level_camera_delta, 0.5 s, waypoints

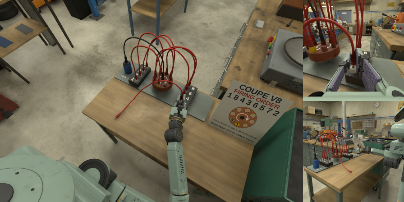R 165 738 450, 27 15 95, 96 0 -27, 14. Base. Camera 851, -1 86 51, 100 1 0

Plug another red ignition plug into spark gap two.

R499519500500500500486 B500500500
